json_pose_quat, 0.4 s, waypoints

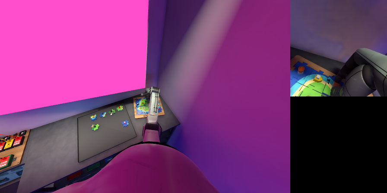R 777 93 50, -4 13 -99, 97 23 -1, 2, tips 20 42 148, 22 71 149, 8 54 76, -14 52 67. Base. Head 9 50. Camera 107 11 868, 64 10 -76, 15 -99 0
{"arm": {"position": [0.777, 0.093, 0.050], "rotation": [0.053, -0.621, -0.781, -0.039], "gripper": 0.002, "thumb": [0.020, 0.042, 0.148], "index": [0.022, 0.071, 0.149], "middle": [0.008, 0.054, 0.076], "ring": [-0.014, 0.052, 0.067]}, "base": [0.000, 0.000, 0.000], "head": [0.150, 0.868]}

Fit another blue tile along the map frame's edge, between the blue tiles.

{"arm": {"position": [0.777, 0.093, 0.044], "gripper": 0.000, "thumb": [0.022, 0.052, 0.145], "index": [0.023, 0.062, 0.146]}}
